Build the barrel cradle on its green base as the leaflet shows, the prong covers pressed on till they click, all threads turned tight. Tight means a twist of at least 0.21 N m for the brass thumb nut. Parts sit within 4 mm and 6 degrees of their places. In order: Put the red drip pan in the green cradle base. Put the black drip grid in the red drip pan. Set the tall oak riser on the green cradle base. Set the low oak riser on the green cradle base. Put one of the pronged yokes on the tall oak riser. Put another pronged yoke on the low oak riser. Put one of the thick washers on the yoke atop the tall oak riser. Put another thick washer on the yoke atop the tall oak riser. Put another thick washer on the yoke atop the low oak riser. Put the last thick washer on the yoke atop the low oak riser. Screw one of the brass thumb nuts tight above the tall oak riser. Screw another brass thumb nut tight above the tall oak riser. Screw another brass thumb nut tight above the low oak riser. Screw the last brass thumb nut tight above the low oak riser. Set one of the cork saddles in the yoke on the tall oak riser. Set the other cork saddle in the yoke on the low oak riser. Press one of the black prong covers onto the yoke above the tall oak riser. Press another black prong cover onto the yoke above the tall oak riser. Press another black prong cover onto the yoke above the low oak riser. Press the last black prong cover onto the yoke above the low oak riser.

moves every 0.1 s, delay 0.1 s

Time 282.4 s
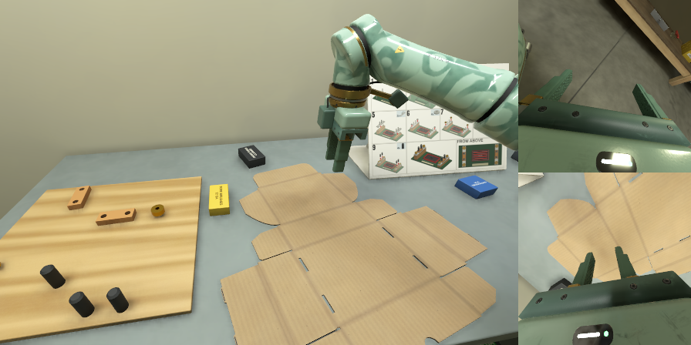C534 R540569357499600500505500400038e586533311 L430717144529551419418469451110e417617184 E486534

B506554572
B505553570
B504548563
B504540554
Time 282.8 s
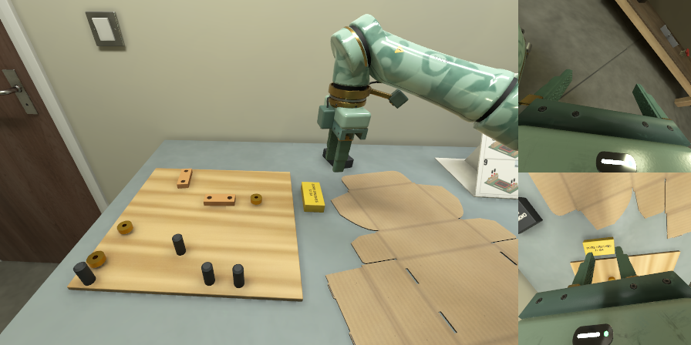C534 R540569357500600500505500400038e587533311 L431717144530551419418470451110e418617185 E486534

B504530541
B503518525
hold
hold
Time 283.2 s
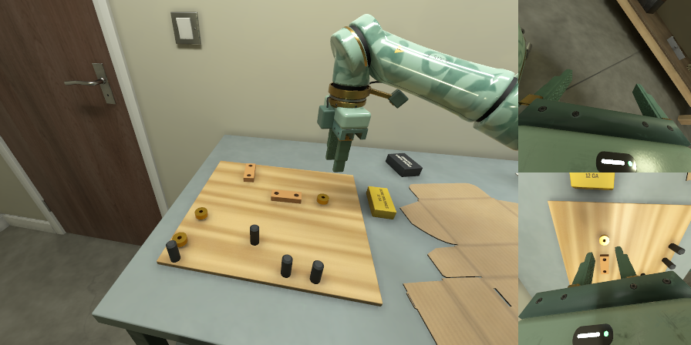C534 R540569357500600500505500400038e592533309 L431717144530551419418470451110e420617187 E486534

hold
hold
hold
hold
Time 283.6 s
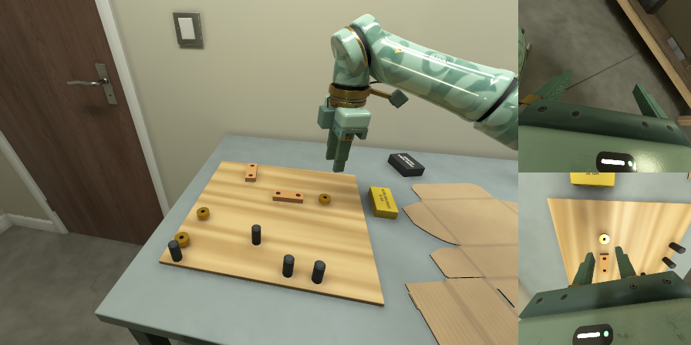C534 R540569357500600500505500400038e592533309 L431717144530551419418470451110e420617187 E486534

hold
hold
R500500499
R500502499
R500509500
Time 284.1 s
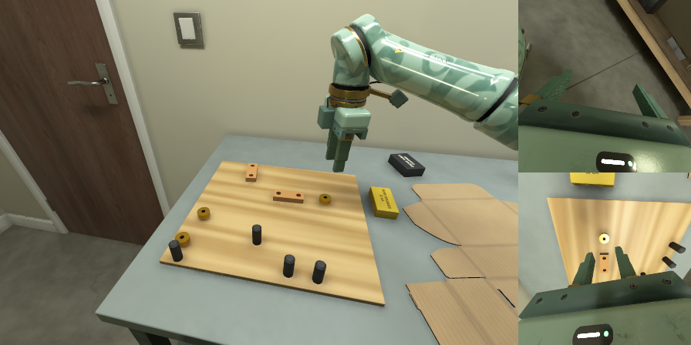C534 R540569357500600500505500400038e592533309 L431717144530551419418470451110e420617187 E486534

R499517500500499500500
R499525500
R500528500
R500523500
